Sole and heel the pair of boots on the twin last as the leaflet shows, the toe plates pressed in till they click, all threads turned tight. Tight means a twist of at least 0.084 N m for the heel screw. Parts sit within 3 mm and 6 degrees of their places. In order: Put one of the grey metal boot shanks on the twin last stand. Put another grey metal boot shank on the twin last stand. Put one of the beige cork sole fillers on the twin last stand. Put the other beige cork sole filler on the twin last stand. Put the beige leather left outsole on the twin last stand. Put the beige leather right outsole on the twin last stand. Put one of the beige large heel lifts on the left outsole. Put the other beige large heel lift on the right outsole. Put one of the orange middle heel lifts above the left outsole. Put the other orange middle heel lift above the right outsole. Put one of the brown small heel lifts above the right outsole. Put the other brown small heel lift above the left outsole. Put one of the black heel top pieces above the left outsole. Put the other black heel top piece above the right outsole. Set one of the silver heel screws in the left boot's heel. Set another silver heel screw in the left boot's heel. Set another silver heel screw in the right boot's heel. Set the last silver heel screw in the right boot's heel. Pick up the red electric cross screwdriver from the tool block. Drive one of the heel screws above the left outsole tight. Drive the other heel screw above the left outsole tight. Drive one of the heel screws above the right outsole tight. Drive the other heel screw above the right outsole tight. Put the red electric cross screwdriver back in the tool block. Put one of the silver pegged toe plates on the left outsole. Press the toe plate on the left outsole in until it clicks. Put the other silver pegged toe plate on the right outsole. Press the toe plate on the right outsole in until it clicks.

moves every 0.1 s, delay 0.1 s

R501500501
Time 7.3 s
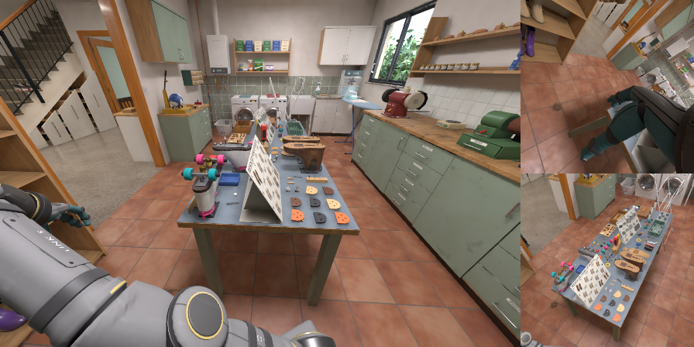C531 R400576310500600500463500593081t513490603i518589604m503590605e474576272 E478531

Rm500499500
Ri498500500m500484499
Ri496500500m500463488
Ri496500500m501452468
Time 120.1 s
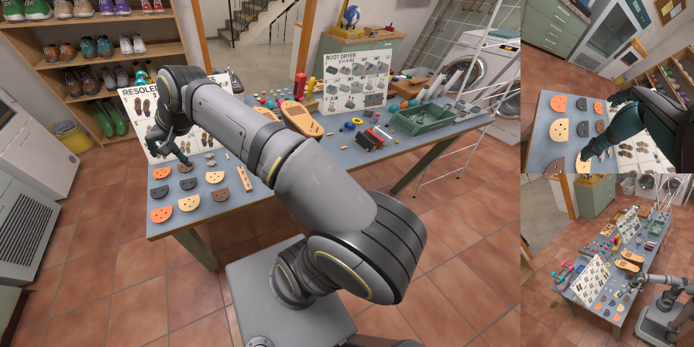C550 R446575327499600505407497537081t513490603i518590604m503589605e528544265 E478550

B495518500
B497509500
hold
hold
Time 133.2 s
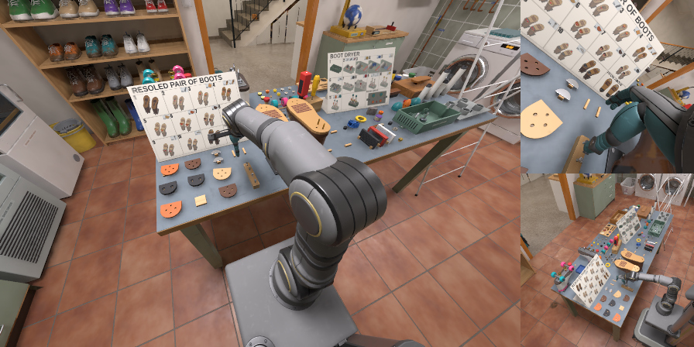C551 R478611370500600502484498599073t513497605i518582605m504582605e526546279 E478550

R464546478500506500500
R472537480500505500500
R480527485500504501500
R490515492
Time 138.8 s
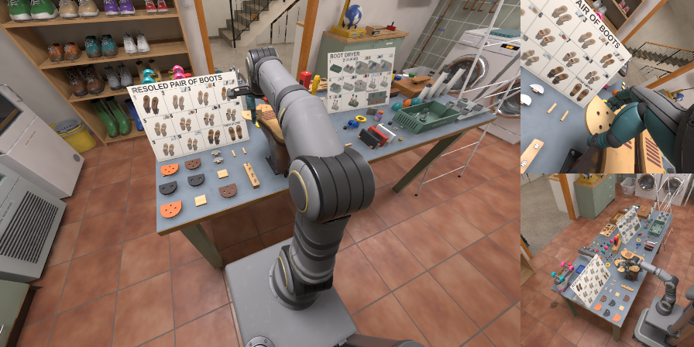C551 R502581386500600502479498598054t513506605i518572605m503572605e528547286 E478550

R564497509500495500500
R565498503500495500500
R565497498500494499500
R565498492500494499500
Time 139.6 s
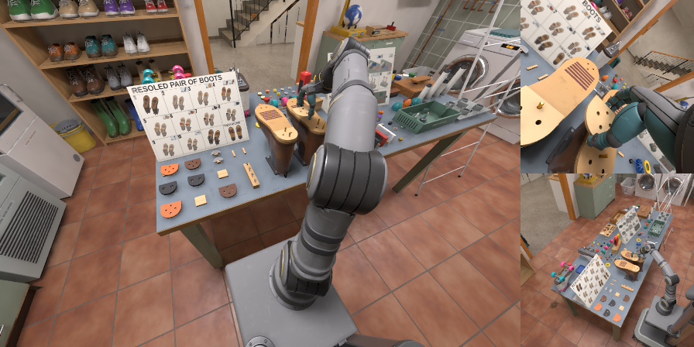C551 R547580384500600502466498594054t513506605i518572605m503572605e534548287 E478550

R529508487500498500500
R516507493
R506505497499499500500
hold
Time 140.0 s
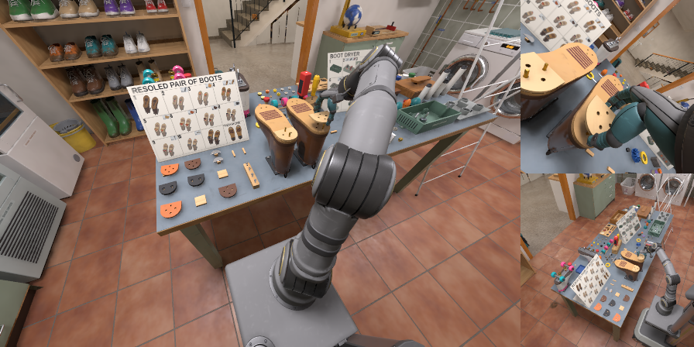C551 R557582380499600502464497593054t513506605i518572605m503572605e535548287 E478550

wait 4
R499500501
hold
hold
hold
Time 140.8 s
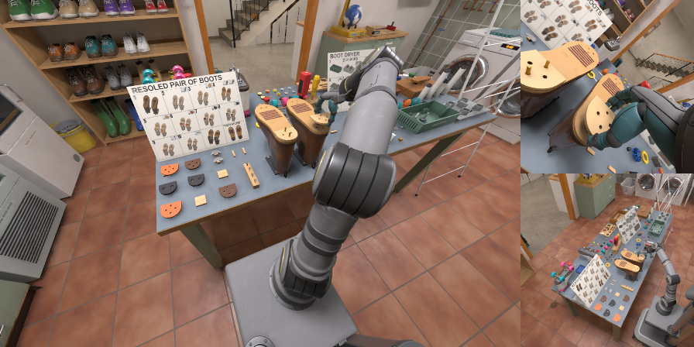C551 R557582380500600502463498593054t513506605i518572605m503572605e535548287 E478550

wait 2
R500501500
R499503501500499499500
R499505501500498499500
R499506501
R500506500
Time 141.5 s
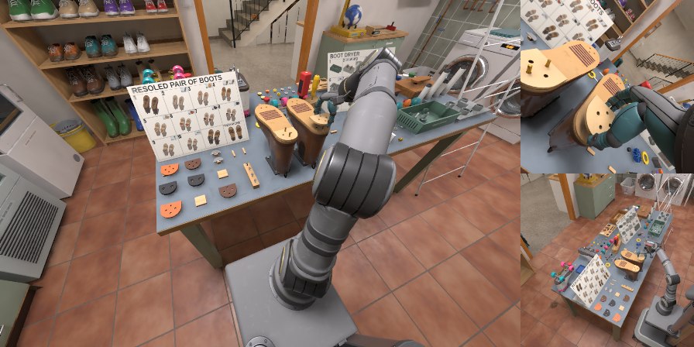C551 R557584380500600502462499592054t513506605i518572605m503572605e535548287 E478550

R500505500
R500505500
R500505501
R500505501
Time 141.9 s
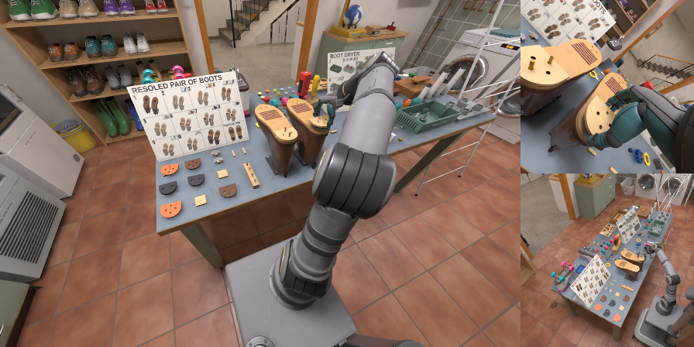C551 R557586380500600502462499592054t513506605i518572605m503572605e535548287 E478550

R500505501
R500506500
R500506500
hold
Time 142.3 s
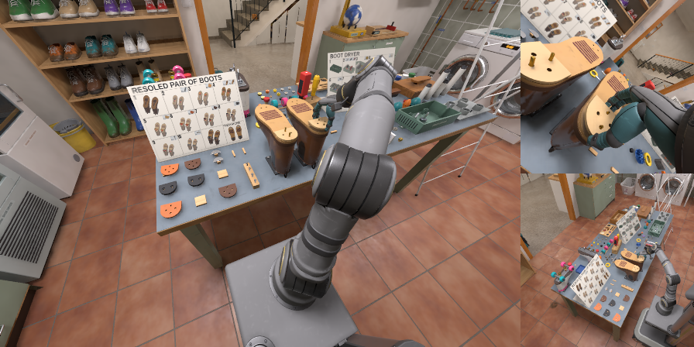C551 R557588380500600502462499592054t513506605i518572605m503572605e535548286 E478550

R500502501
hold
hold
Rt501515499i500491499m501494499
R500501500t500501500i500499500m500499500
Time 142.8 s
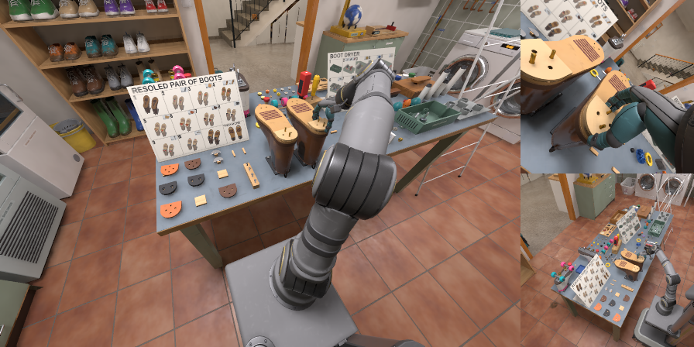C551 R557588380500600502462499592054t513506605i518572605m503572605e535548286 E478550

Rt500499500i500501500m500501500
R500500500t500499500i500502500m500502500
R500499501t500499500i500502500m500503500
R500497501t500498500i500503500m500503500
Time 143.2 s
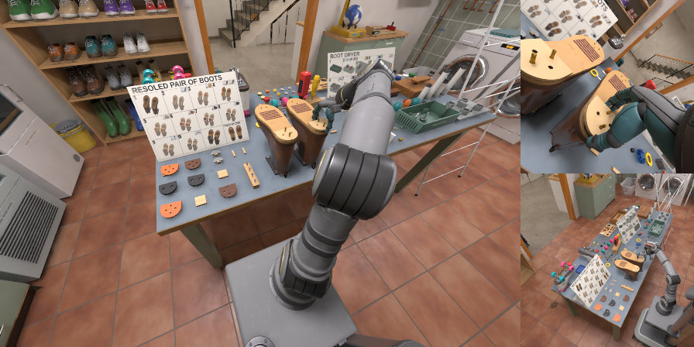C551 R557589380500600502462498592058t513503604i518574605m503574605e535548286 E478550

R499491501t500492500i500508500m500508500
R495484501t500493500
R481480503t500496500
R465480506500501500500
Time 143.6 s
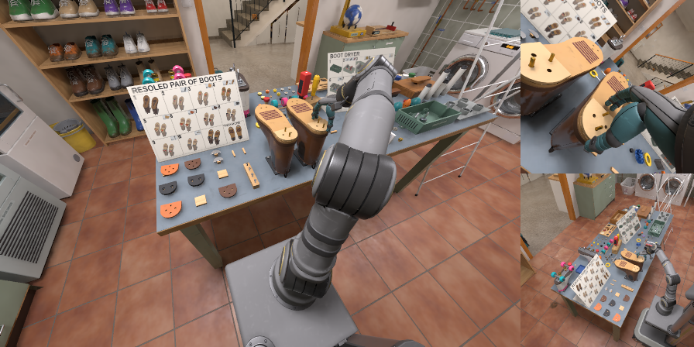C551 R556585380500600502462499592072t513496604i518581605m503581605e535548286 E478550

R449482507
R441485507
R436487505500501500500
R435489503
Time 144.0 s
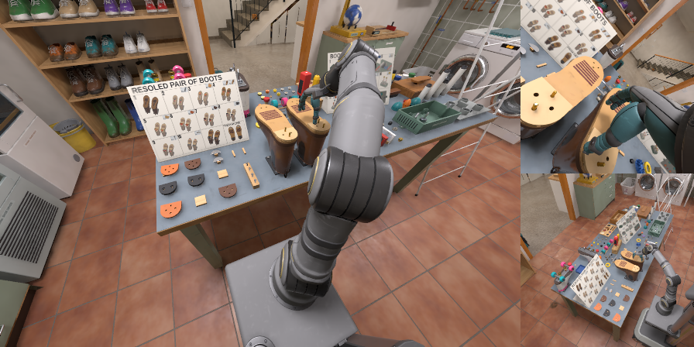C551 R538579382501600502462499593073t513496604i518582605m503582605e532547284 E478550

R437495500500502500500
R439502498
R440512495
R440518492500501501500
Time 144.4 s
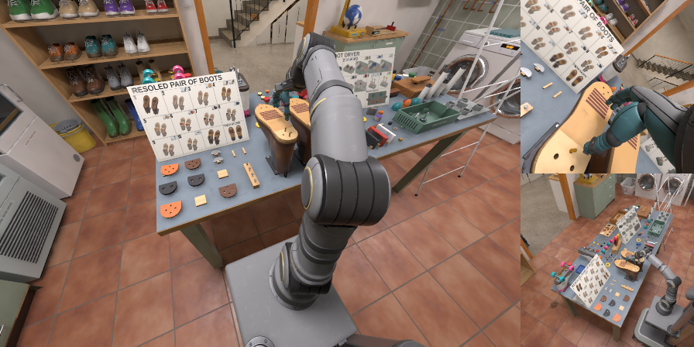C551 R516578382501600502464499593073t513496604i518582605m503582605e529547281 E478550

R440523489
R441525486500501501500
R442525483500501500500
R443526480500501500500
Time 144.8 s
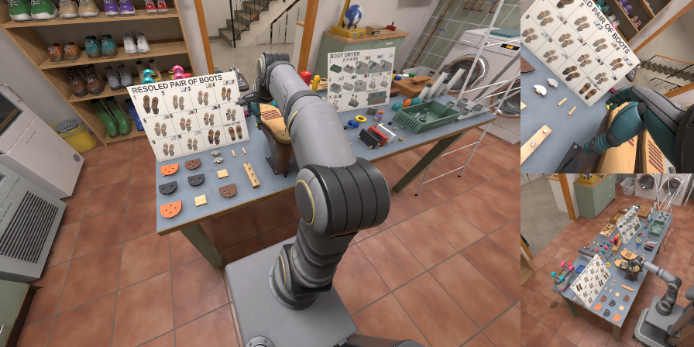C551 R494586378500600502466499594073t513496604i518582605m503582605e528546278 E478550

R444526477500501500500
R446527475500501501500
R448526472500502501500
R449527469
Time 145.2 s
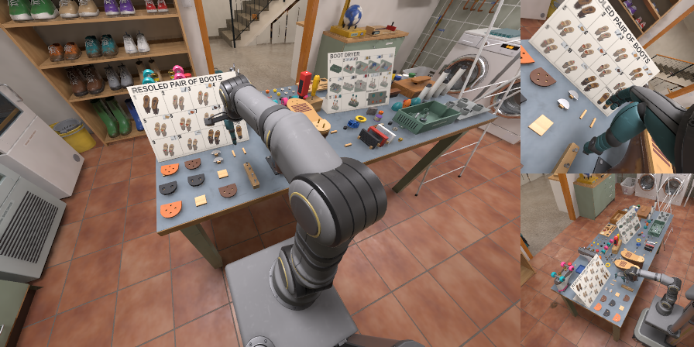C551 R474595369500600502467498594073t513496604i518582605m503582605e526546278 E478550

R451526466
R452526463500501500500
R455526461
R456526459500502501500
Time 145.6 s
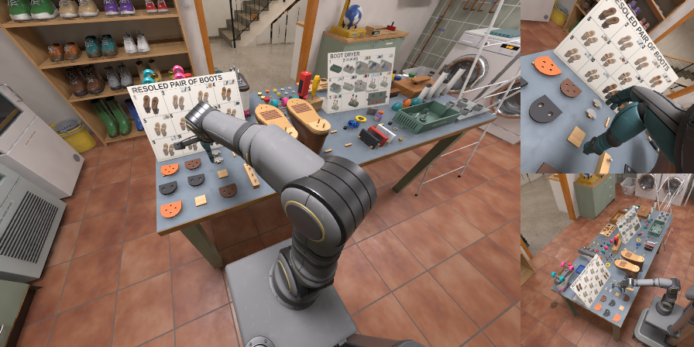C551 R457605357500600502469498595073t513496604i518582605m503582605e523547279 E478550

R458525457
R460525455
R462524454500501500500
R465524454
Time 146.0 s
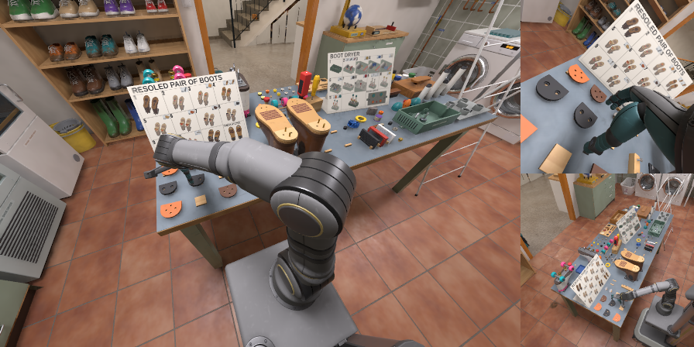C551 R440615339500600502470498595073t513496604i518582605m503582605e519548281 E478550

R470524457500501500500
R475525462
R481522471499501501500
R486518478
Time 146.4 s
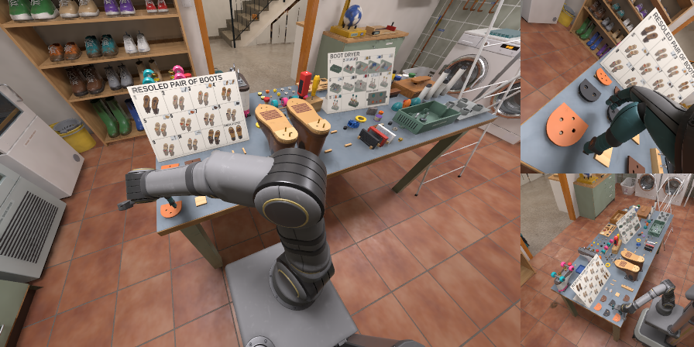C551 R431623326500600503471498596073t513496604i518582605m503582605e513550285 E478550

R493510488
R498505495
hold
hold
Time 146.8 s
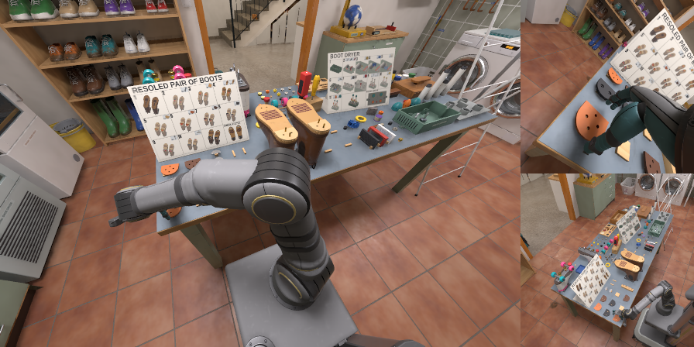C551 R428627321500600502471498596073t513496604i518582605m503582605e511550286 E478550

hold
hold
hold
R501499501
hold
R501499501
R501499501
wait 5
R498509501
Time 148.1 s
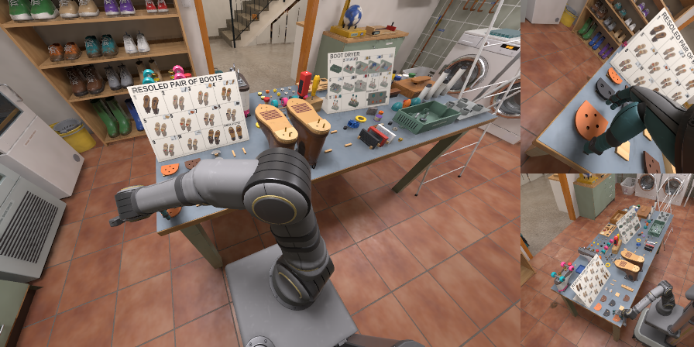C551 R428627321499600502471498596073t513496604i518582605m503582605e511550286 E478550

R496519501
R496523501
R498519501
R500511501
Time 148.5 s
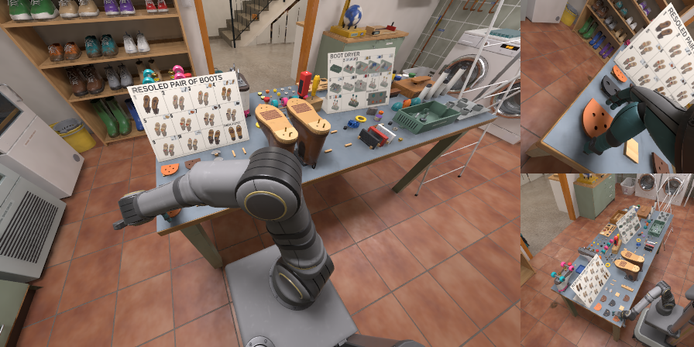C551 R427633321500600502471498596073t513496604i518582605m503582605e507552288 E478550

hold
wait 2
Rt500503500i500497500m500497500
Rt500505500i500494500m500495500
Rt500505500m500495500
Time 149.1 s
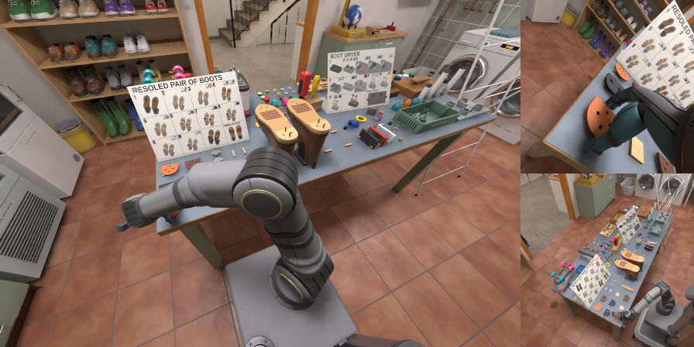C551 R427635321499600502471498596068t513499605i518579605m503580605e507552288 E478550

Rt500505500i500494500m500495500
Rt500505500i500494500m500495500
Rt500505500i500494500m500495500
Rt500505500i500495500m500495500
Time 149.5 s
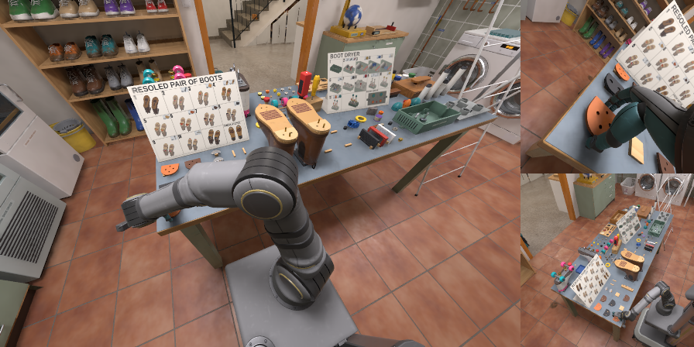C551 R427635321499600502471498596057t513504605i518573605m503575605e507552288 E478550

Rt500501500i500499500m500495500
Rt500499500m500495500
Rt500506500i500496500m500499500
Rt501518499i500489500m500497500
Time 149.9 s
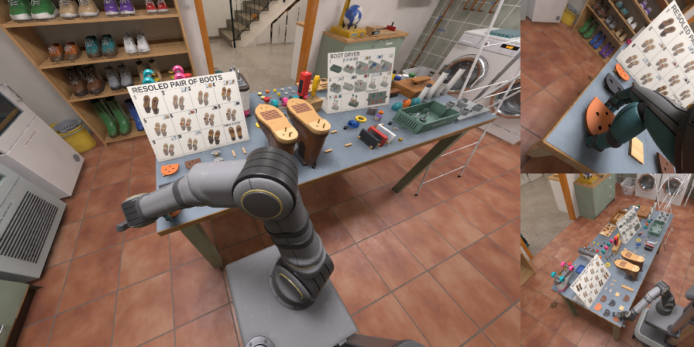C551 R427635321499600502471498596054t513504604i518571605m503570605e507552288 E478550

Rt501529496i500483498m500494499
Rt502529495i500482497m500491498
Rt502529495i499480497m500489498
hold
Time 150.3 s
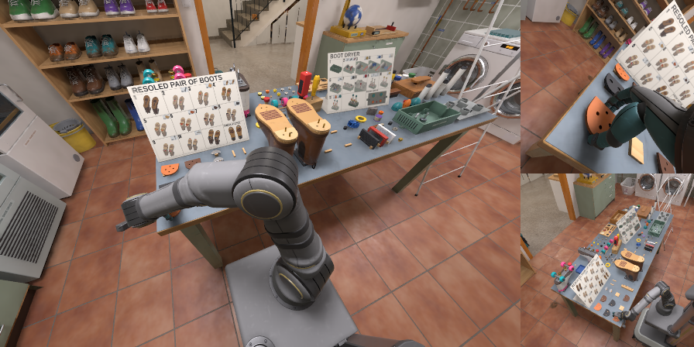C551 R427635321499600502471498596051t513507605i518570605m503571605e507552288 E478550

hold
R502489503m501490498
R503478508
R508467522
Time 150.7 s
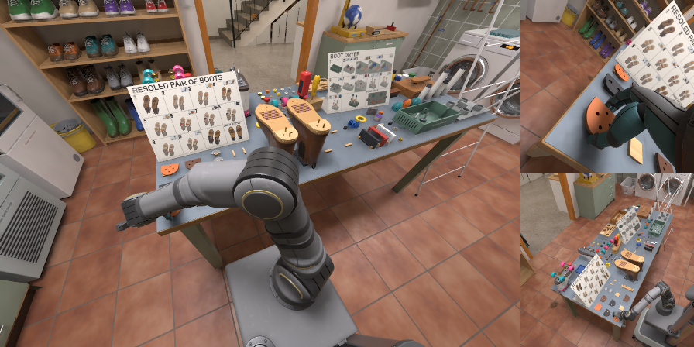C551 R427631322499600502471498596051t513507605i517570605m503570605e508551288 E478550

R514464536
R520463548500499500500
R525464552
R530466552
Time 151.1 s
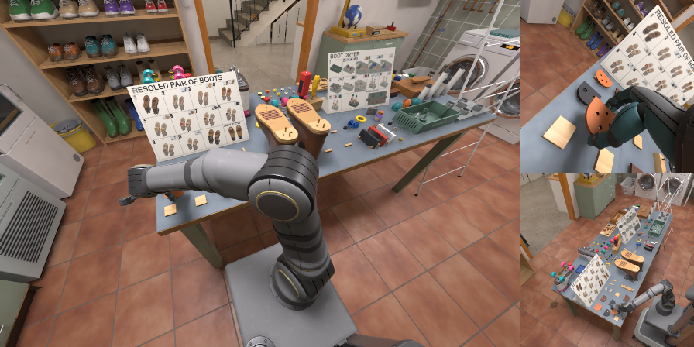C551 R433619337499600502470498596051t513507605i517570605m504570605e515549286 E478550

R535468551501499500500
R541469548501498500500
R544470544
R549470540500498500500
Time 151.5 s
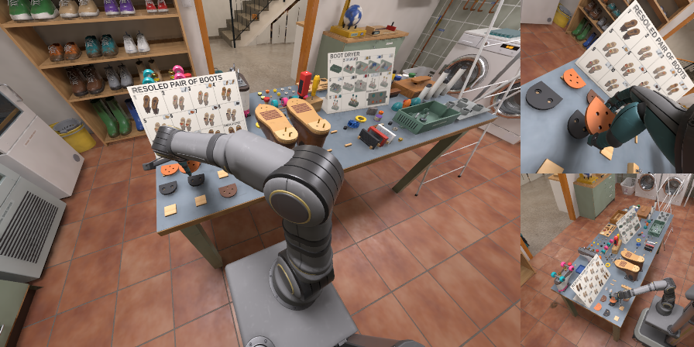C551 R447607354499600502469498595051t513507605i517570605m504570605e520548283 E478550

R551470535
R556471530500498499500
R558471525
R560472520
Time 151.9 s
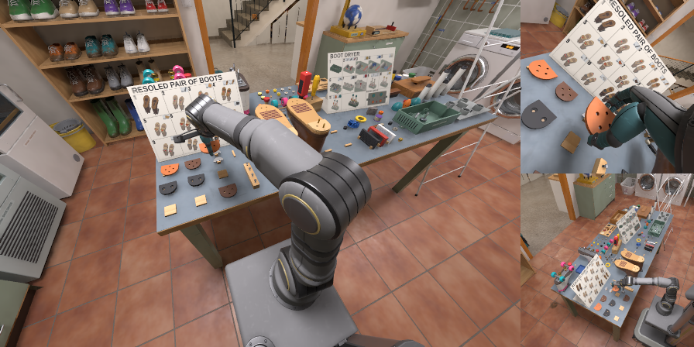C551 R466597365500600502467498594051t513507605i517570605m504570605e525547278 E478550

R561472516500499500500
R563474511500498500500
R564475508
R562477504
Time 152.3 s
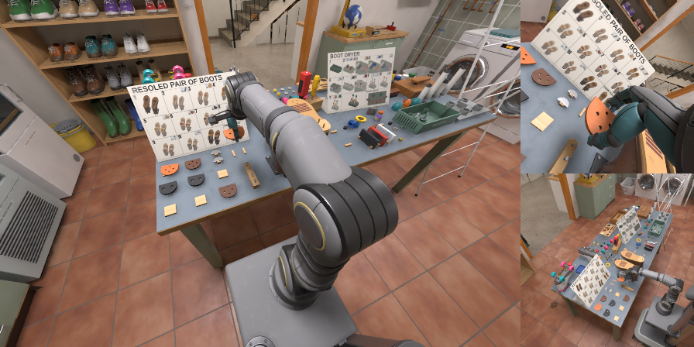C551 R488588370499600502465498594051t513507605i517570605m504570605e528546272 E478550

R561479502500499499500
R560484499
R560490497500498499500e501500492
R559495495
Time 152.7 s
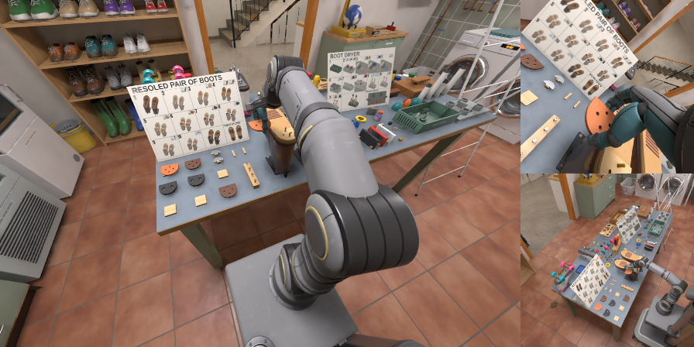C551 R510581370500600503464498593051t513507605i517570605m504570605e530546268 E478550

R555498494
R542502495
R527505497
R512505499
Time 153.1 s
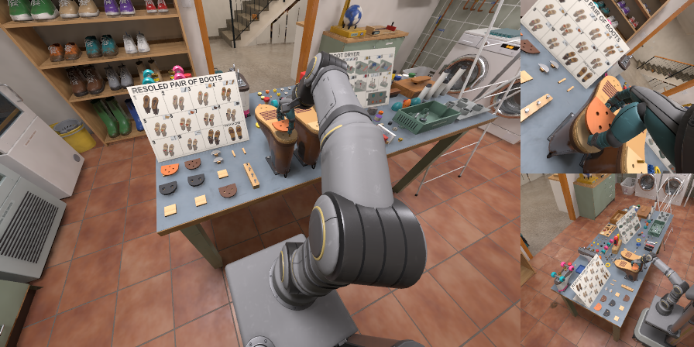C551 R526582368500600503463497593051t513507605i517570605m504570605e530546266 E478550

R504503500499500500500
hold
hold
hold
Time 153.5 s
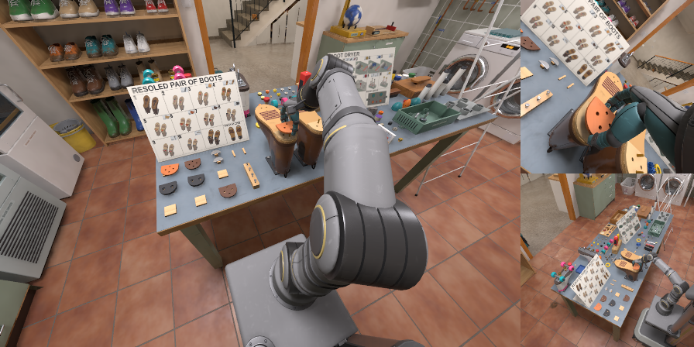C551 R527582368500600502463498593051t513507605i517570605m504570605e530546267 E478550

hold
hold
R500501501
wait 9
R499501501
R499502501499500501500
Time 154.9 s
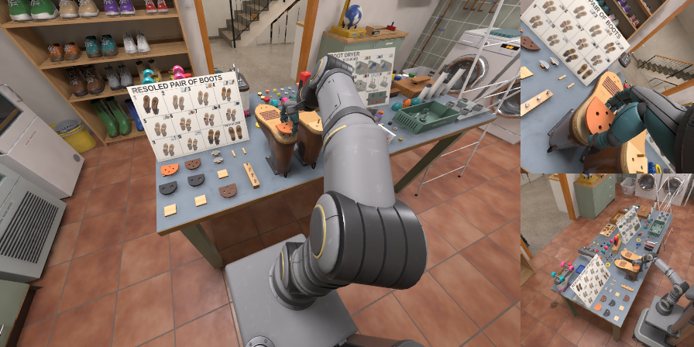C551 R527583368500600502463498593051t513507605i517570605m504570605e530546267 E478550

R499504502
R500506502
R500507501
R500507500
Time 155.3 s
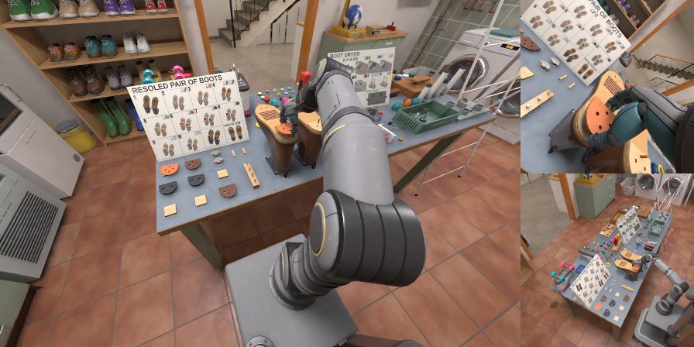C551 R526585368499600501463499593051t513507605i517570605m504570605e530546267 E478550

R500506500
R500506501
R500505501
hold
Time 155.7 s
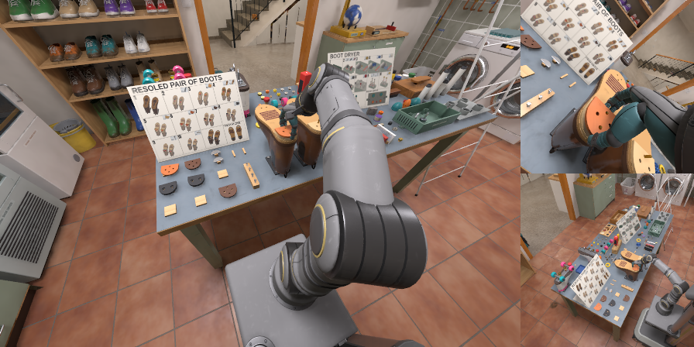C551 R526587368499600501463499593051t513507605i517570605m504570605e530546267 E478550

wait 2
Rt502522497i500486498m499493499
R500501501t501508500i500495500m500498500
Rt500499500i500501500m500501500
R500500501t500499500i500501500m501501500
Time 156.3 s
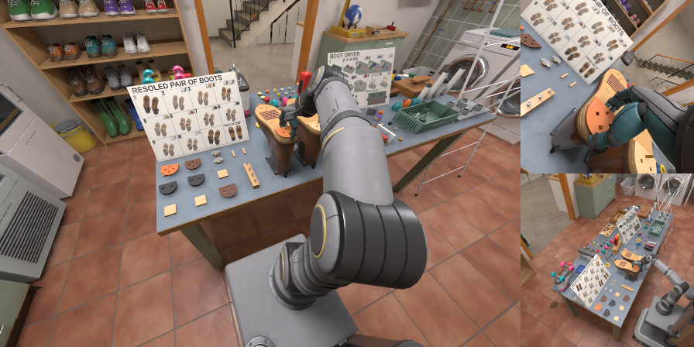C551 R526587368499600501463499593052t513506605i518570605m503571605e530546267 E478550

Rt500499500i500502500m500502500
R500497501t500498500i500502500m500502500
R499490501t500495500i500506500m500506500
R496483501t500493500i500508500m500508500
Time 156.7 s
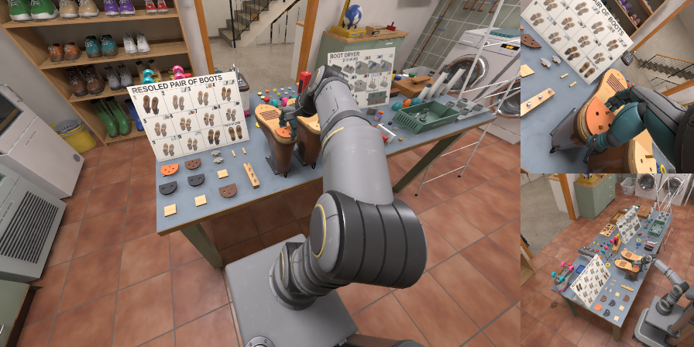C551 R526587368499600501463499593057t513503605i518573605m503573605e530546267 E478550

R481482505t500495500
R465489508500501500500
R449498511500502500500
R442506512
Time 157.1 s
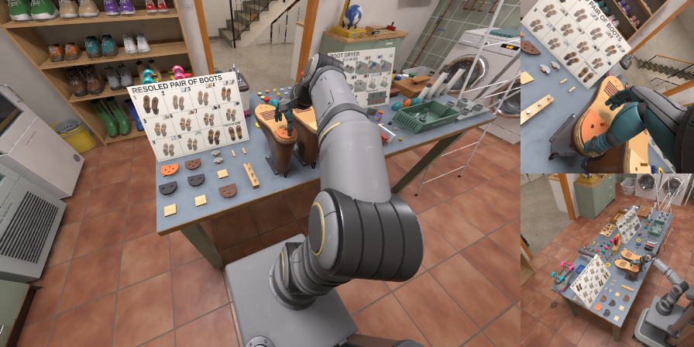C551 R518581370499600501464499593070t513498605i518580605m503580605e530546269 E478550

R439513511500502500500
R439518511500502500500
R439521509500503500500
R438522508
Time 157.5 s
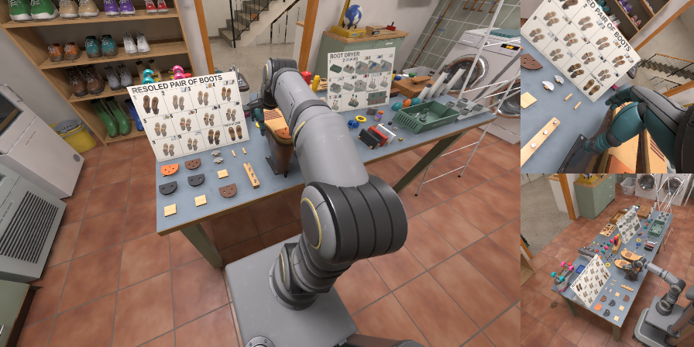C551 R497586373499600501467499594070t513497605i518580605m503581605e528546275 E478550

R439523506501502500500
R439523505501502501500
R439524504501503501500
R439524503
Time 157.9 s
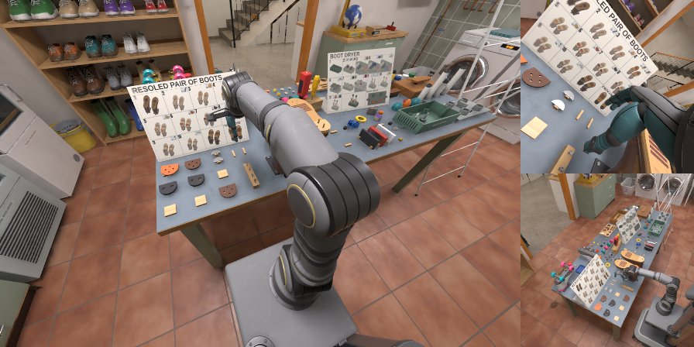C551 R475594375500600501469499595070t513497605i518580605m503581605e524547284 E478550

R439525501500503500500
R440525499
R440526497500503500500
R440525495501503501500
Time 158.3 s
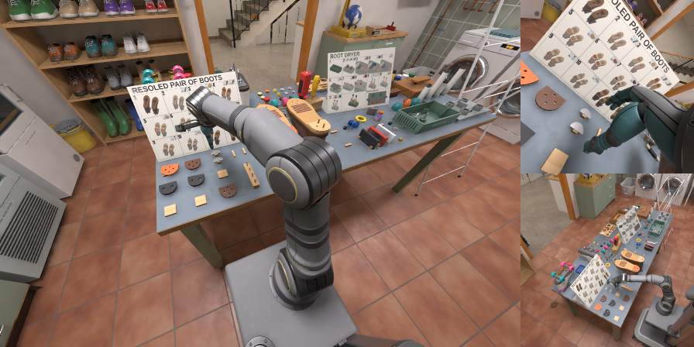C551 R453603375500600501472499596070t513497605i518580605m503581605e516552296 E478550

R441526493501503501500
R442526491501503501500
R444527490
R446526489500502500500
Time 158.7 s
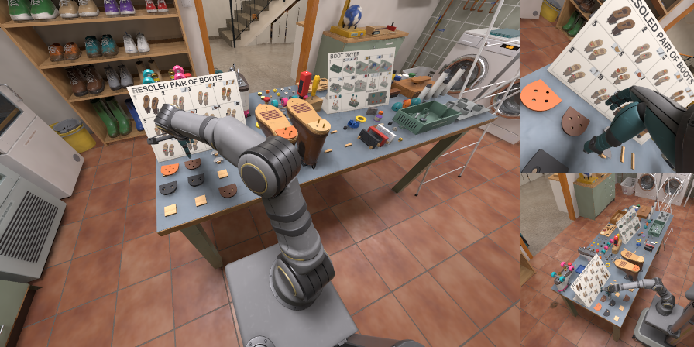C551 R431613373500600502476498597070t513497605i518580605m503581605e503560303 E478550

R454526489500502500500
R462526490
R473523491501502501500
R480520494
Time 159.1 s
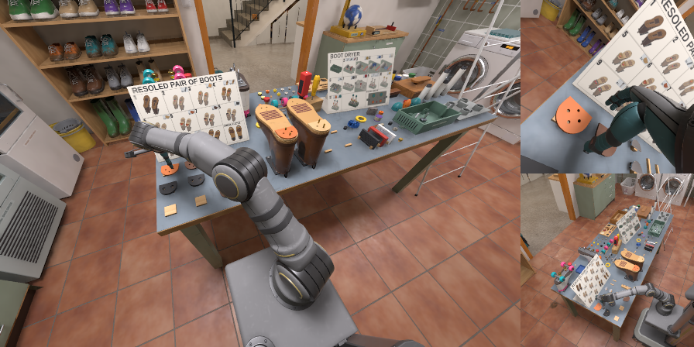C551 R415622369500600501478499598070t513497605i518580605m503581605e491570305 E478550

R489512496
hold
hold
hold
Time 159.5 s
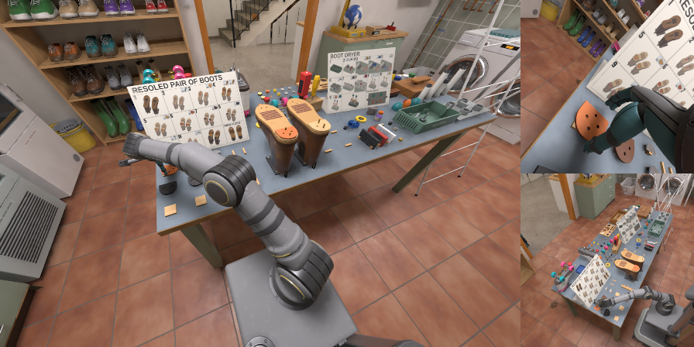C551 R411627367499600502479498598070t513497605i518580605m503581605e489572305 E478550

hold
hold
hold
R502498500
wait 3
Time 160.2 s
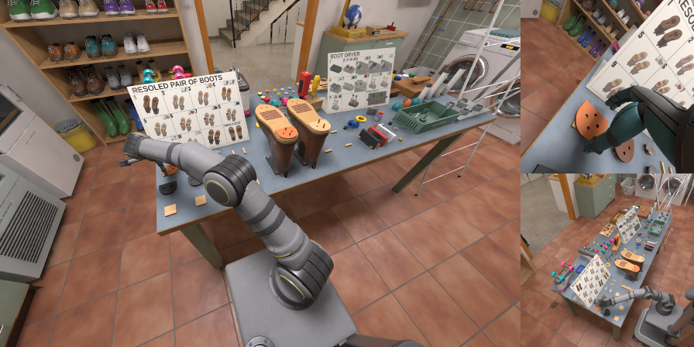C551 R411626367499600502479498598070t513497605i518580605m503581605e489571305 E478550

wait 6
R498510502
R496519502500499500500
R496524502
R499519501
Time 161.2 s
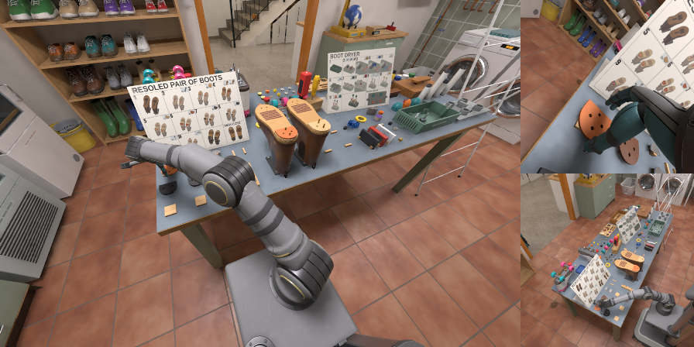C551 R410632367499600502479498598070t513497605i518580605m503581605e488574305 E478550

R501511501
hold
hold
hold
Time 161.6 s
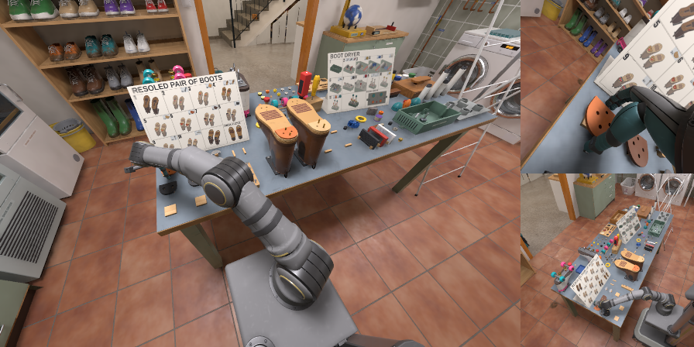C551 R410635368499600502479498598070t513498605i518580605m503581605e487574306 E478550

Rt500502500i500498500m500497500
Rt500504500i500495500m500495500
Rt500504500
Rt500504500i500495500m500495500
Rt500504500i500495500m500495500
Rt500504500i500495500m500495500
